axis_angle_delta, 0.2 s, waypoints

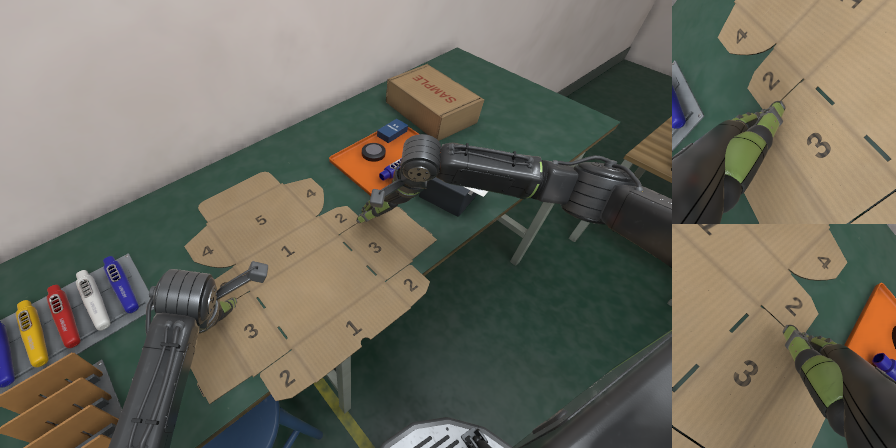R 518 -122 778, -36 -10 -93, 91 19 -37, 29, tips 55 104 74, 26 141 100, 4 154 101, -17 145 97, -39 123 85. L 458 287 782, -39 1 -92, -92 -4 39, 28, tips 55 -104 75, 26 -140 101, 4 -154 102, -17 -144 98, -39 -123 85. Base. Camera 117 237 1445, 56 -30 -77, -50 -87 -3

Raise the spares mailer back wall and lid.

right position: -0.5 -0.1 -0.4; rotation: -0.18 0.98 0.00 2.1; gripper: 2.8; thumb: 0.0 0.0 0.0; index: 0.1 0.2 -0.4; middle: 0.1 -0.3 0.4; ring: 0.0 0.0 0.0; little: 0.0 0.0 0.0
left position: -0.2 -0.3 -0.1; rotation: -0.39 0.91 -0.14 0.2; thumb: 0.1 0.0 0.1; index: 0.1 -0.3 -0.3; middle: 0.1 0.1 0.1; ring: 0.0 0.0 0.0; little: 0.0 0.0 0.1
